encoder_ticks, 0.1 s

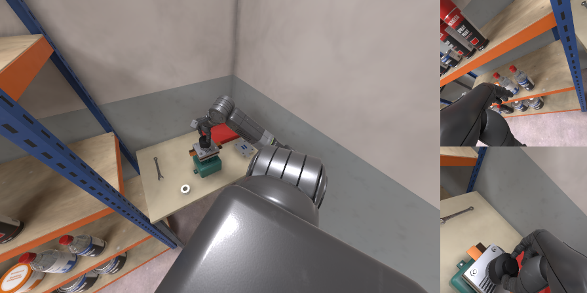R joints -10 47 26 126 41 -89 25, 353 -450 243, 0 0 -100, 95 -31 -1, 19, tips 15 23 124, 15 70 125, 6 44 72, -10 40 65, -21 39 59. L joints -11 6 -3 136 5 -88 3, 329 198 143, 0 0 -100, -100 8 0, 96, tips 15 12 123, 21 -106 124, 4 -106 125, -13 -107 122, -28 -104 102. Torso joints 383. Base. Head -58 47. Camera 31 -69 715, 36 -57 -74, -85 -53 0
1940,2584,2348,3476,2510,1031,2337,19,15,23,124,15,70,125,6,44,72,-10,40,65,-21,39,59,1928,2122,2012,3596,2104,1050,2083,96,15,12,123,21,-106,124,4,-106,125,-13,-107,122,-28,-104,102,383,0,0,2048,1387,2587

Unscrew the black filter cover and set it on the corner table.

2006,2568,2256,3504,2346,911,2558,13,15,28,124,15,65,125,6,44,74,-10,40,65,-21,39,59,1927,2121,2011,3596,2104,1050,2083,96,15,12,123,21,-106,124,4,-106,125,-13,-107,122,-28,-104,102,383,0,0,2048,1388,2587
